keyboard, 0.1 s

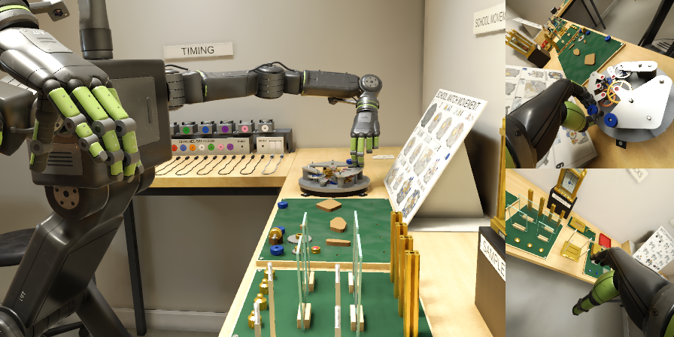R -178 89 472, 0 100 0, 93 0 -36, 96, tips 15 -12 123, 21 106 124, 4 106 125, -13 107 122, -28 104 102. L 285 279 1298, 0 100 -1, 33 0 94, 16, tips 15 -31 124, 24 -62 126, 6 -63 125, -10 -43 56, -22 -42 51. Base. Camera 344, -1 21 98, 100 5 0

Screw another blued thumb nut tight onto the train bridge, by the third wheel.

L> q6 x14 thumb 1 5 1 index 1 -4 1 middle 0 -3 1
